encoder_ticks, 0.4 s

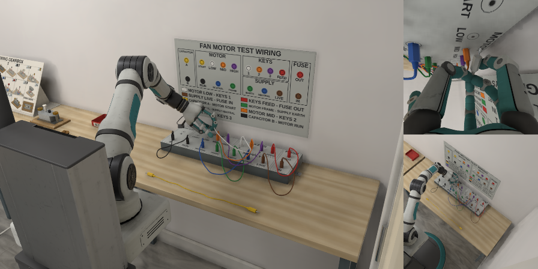R joints -23 54 72 -59 70 95, 743 70 106, 30 -75 -59, 60 -33 73, 0, tips 0 -6 135, 30 -8 145, 5 4 134, -5 5 136, -111 -36 130. Torso joints 604. Base. Camera -489 -626 814, 75 47 -46, 50 -86 -5
1787,2667,2867,1375,2847,3134,0,0,-6,135,30,-8,145,5,4,134,-5,5,136,-111,-36,130,604,0,0,2048

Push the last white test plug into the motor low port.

1779,2689,2860,1347,2875,3144,8,0,12,116,29,-8,145,-6,-9,118,7,-10,119,-112,-36,130,604,0,0,2048
